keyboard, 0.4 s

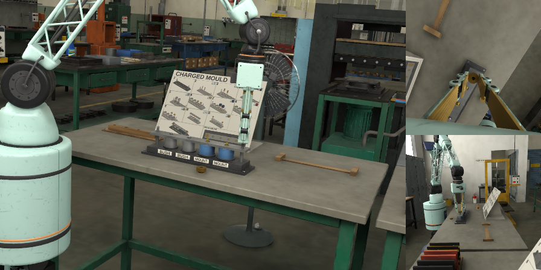R 164 357 1556, 0 100 0, -10 0 -99, 32. Base. Camera 481, 2 23 97, 100 -8 0

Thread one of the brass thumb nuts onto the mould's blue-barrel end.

> f7 x8
